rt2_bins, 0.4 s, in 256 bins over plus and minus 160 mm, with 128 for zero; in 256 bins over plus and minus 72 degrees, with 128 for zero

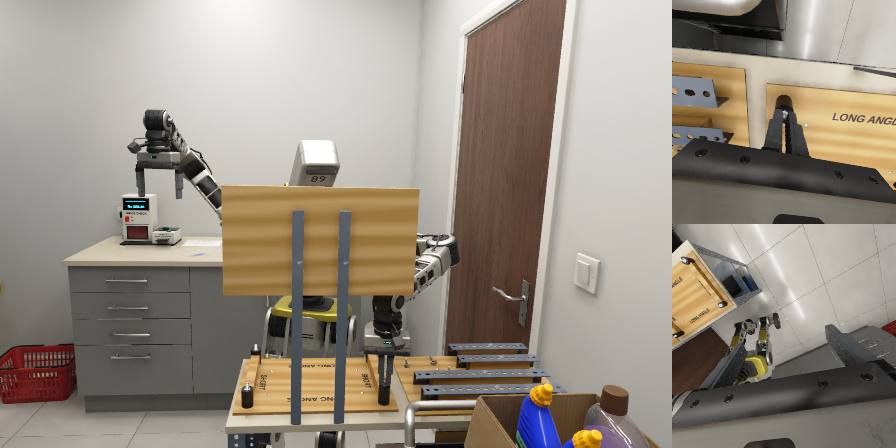R 344 -360 478, 0 0 -100, 0 -100 0, 110. L 482 331 66, 0 0 -100, 15 -99 0, 6. Base. Camera 1503 411 631, -96 -20 -17, -21 98 3

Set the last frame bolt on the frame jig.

0 128 128 128 128 128 128 0 128 128 125 128 128 128 254 128 128 128
